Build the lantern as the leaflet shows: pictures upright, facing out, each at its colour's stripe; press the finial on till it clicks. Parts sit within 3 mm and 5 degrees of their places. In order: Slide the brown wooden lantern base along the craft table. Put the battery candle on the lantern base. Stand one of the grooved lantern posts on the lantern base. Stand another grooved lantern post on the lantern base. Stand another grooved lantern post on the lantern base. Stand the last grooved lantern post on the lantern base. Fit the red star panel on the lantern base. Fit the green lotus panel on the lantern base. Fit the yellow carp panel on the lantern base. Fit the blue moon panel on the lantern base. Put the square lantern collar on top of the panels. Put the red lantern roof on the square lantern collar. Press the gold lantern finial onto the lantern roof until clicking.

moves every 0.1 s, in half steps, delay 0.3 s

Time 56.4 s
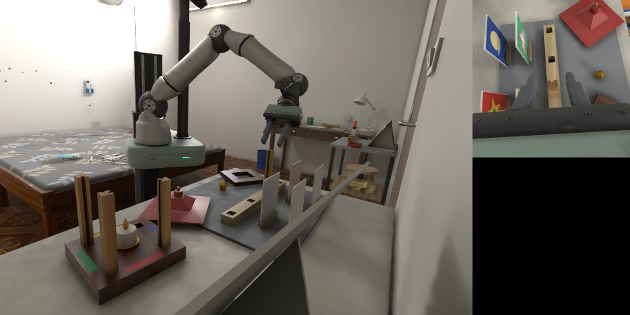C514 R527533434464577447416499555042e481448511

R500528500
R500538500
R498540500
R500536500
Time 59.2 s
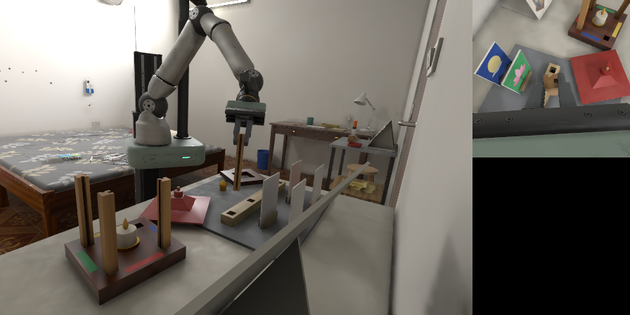C514 R500530410494570429400499508017e461433509

R435504449502466500500e542524510
R437500451502464500500e550530497
R439496451502464500500e524520464
R437498447504464500500e499508436
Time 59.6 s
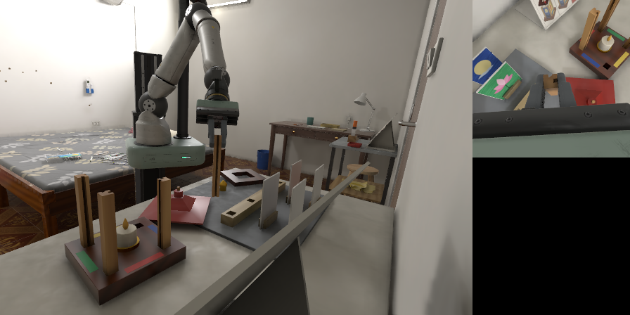C514 R485531399514569429402500481017e462434510

R437502449506464502500e485506422
R437500451506466502500e481508418
R437500451506466504500e481514416
R437502453506464504500e481520414
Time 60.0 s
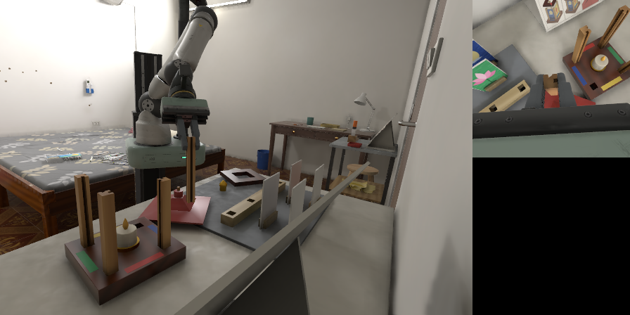C514 R471531388532572438411500455017e464437498

R437504455506466504500e479526412
R444508461506472504500e481528422
R458518470504478502500e487528434
R476530482502488502500
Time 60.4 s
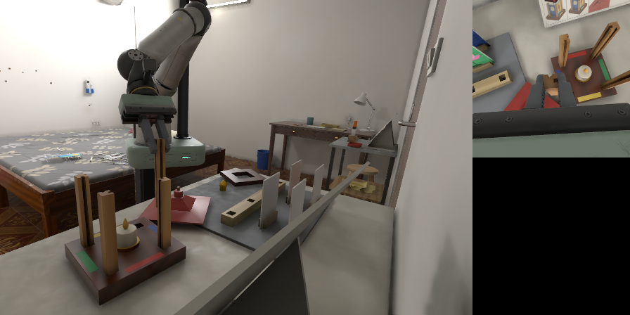C514 R457531377544575451426500433017e460441479

R490536494500496500500
R498524500
hold
hold
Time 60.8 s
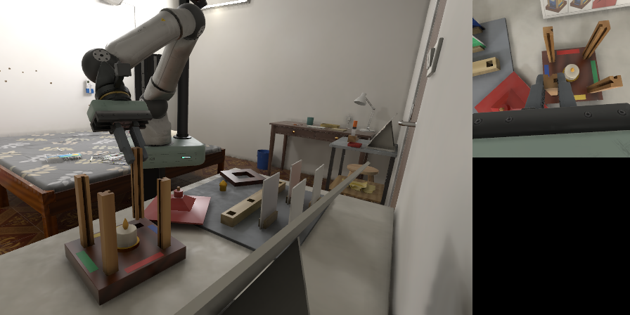C514 R451537373548577458434500425017e458447468

hold
R500502498
R498504498
R498506500
R500510500
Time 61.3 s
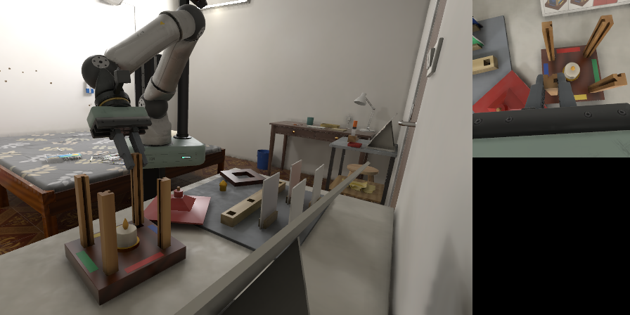C514 R451538373548577458433500425017e458447467

R500514500
R500520500
R500526500
R500526500
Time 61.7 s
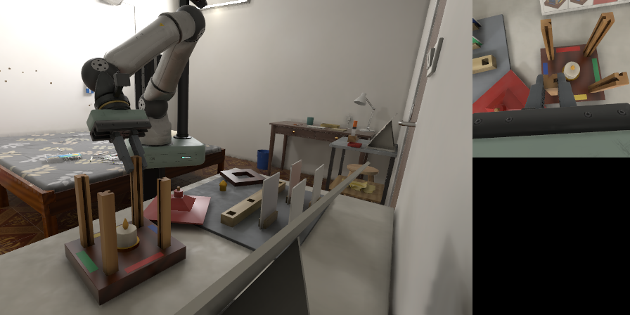C514 R451540373548577458433501425017e458448466

hold
R500504500
hold
hold
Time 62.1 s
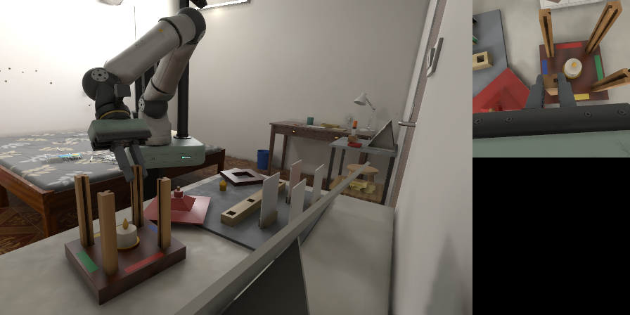C514 R451545373548577457433500425017e459450464

R500502500500498502519
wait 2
R500500500
R500488500
R500466500
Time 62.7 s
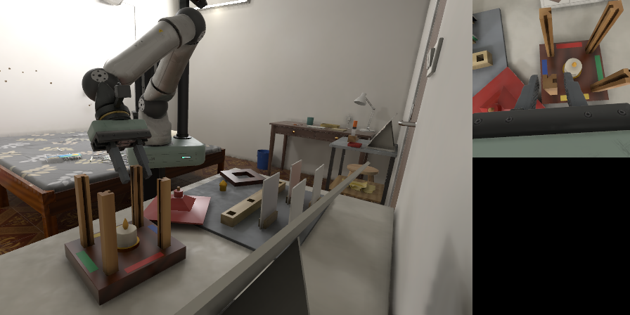C514 R451545373548577458434500425036e459450464

R504444500
R510434504500496500500e494474532
R528444512500488498500
R552472523500480498500
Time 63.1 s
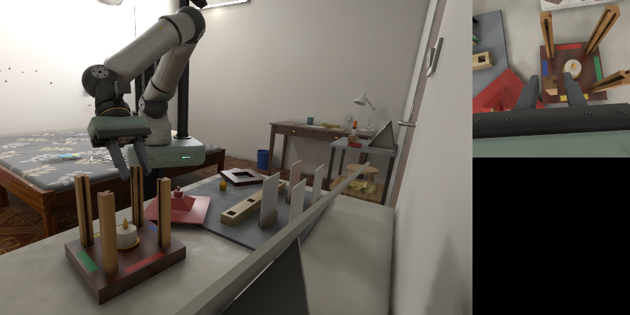C514 R451540373548577458434500425036e458447468

R572496531500472498500
R584506537500466498500
R588506539500464498500e516504510
R588508541498464498500e520508508
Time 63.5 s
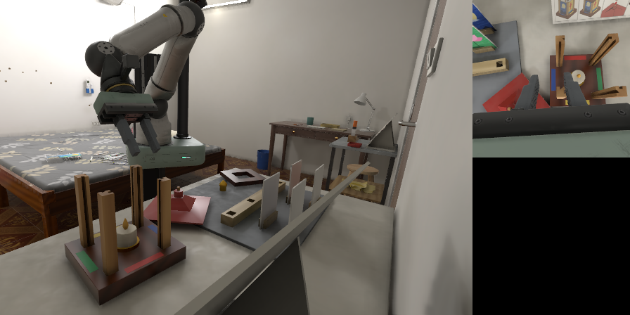C514 R459531377553576463443500418036e458443473

R588510541498464498492e518508506
R586508541500464496500e518510504
R588508541500464496500
R588508541500464498500
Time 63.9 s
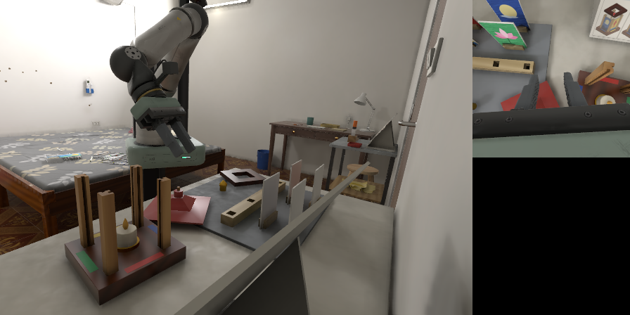C514 R478532385562575478467500406036e461444475

R584508541500464498500
R584508541500464498500
R584508541502464498500e528524496
R586508541502464496500e530528494
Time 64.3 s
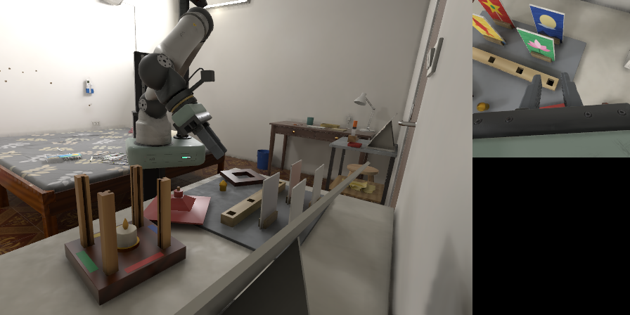C514 R498534394567574496494500400028e465447475

R584508541500464496500e528530494
R584508541500464496500
R584510541502464498500
R582508541502464498500
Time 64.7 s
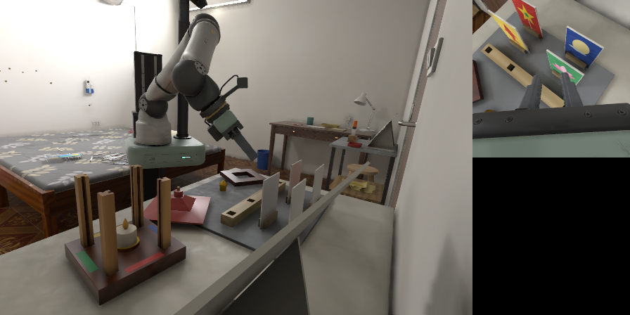C514 R516536403567573516522501402028e472453475

R582508541500464498500
R582508541500464496500
R580508541502464496500
R580508539502466498500
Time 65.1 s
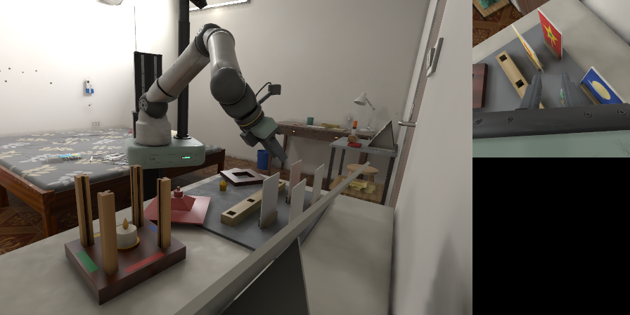C514 R535538412561572534548501412028e478461472

R580508539502466498500
R578508539502466498500
R566508531502470498500
R548506523502478498500
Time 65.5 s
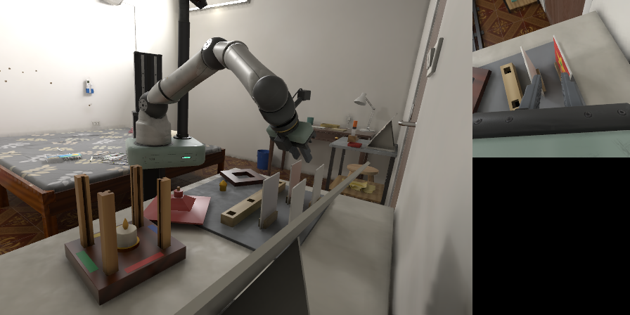C514 R553540421550571550570501429028e484474468

R530502514502488498500
R512500506500496498500
hold
hold
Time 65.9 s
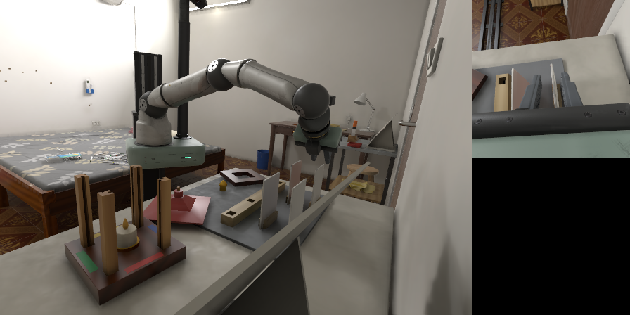C514 R565541428539570560583501445028e487488462

hold
R500520500
R500542500
R500550500
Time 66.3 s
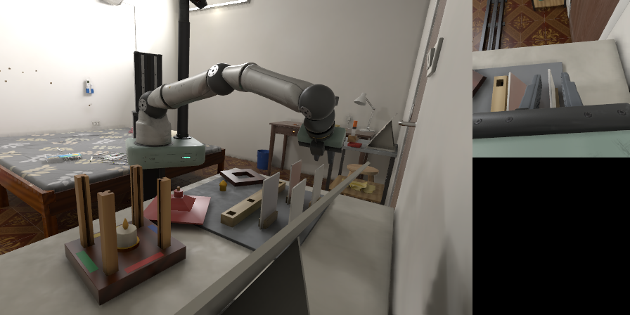C514 R566541428539569560584501445028e487488462

R500544500
R500526500
hold
R498500500
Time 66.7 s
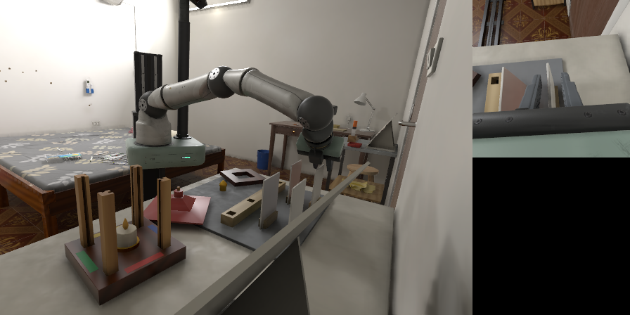C514 R566549428539569560584501445028e488492462

R500502500500500500472
hold
hold
hold
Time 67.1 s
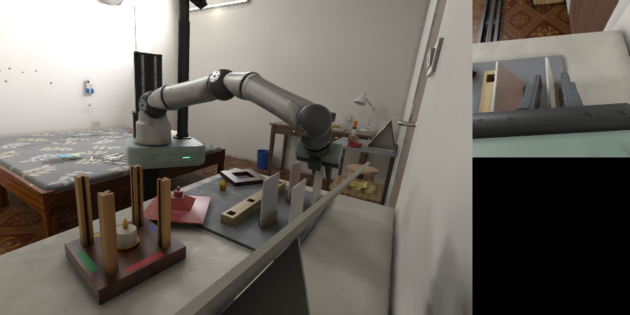C514 R566552428539569560584500445028e488492462

R500496500
R500478500
R500456500
R500436500
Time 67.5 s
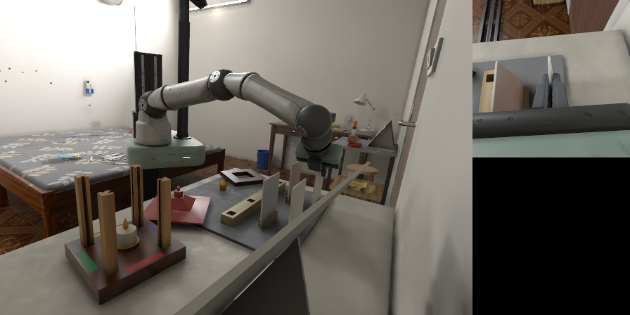C514 R566552428539569560584500445003e488492462

R498422498
R494408494502506498500
R490402488504512498500
R482408482506520496500
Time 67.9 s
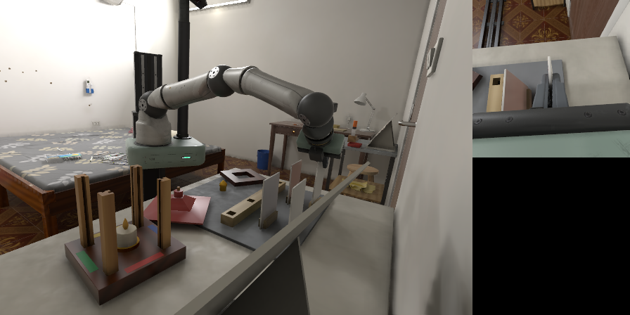C514 R566541428539569560584500445003e486487462

R474422476506528494500
R468446472506532494500e478428530
R468470470506534494500
R470486468506536494500
